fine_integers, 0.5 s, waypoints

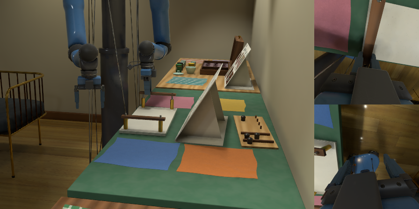R 527 -142 914, 0 0 -100, 0 -100 0, 94. L 240 149 901, -2 5 -100, 94 -34 -3, 23. Base. Camera 2116 -130 1338, -95 17 -26, 17 99 2
52705,-14194,91446,31414,-2,-7,9400,24030,14936,90053,-25331,-17722,-211,2285,0,0,0

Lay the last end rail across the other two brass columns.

52721,-14109,91479,31414,-4,-19,9400,24030,14936,88853,-25196,-17795,-182,0,-18,9,1
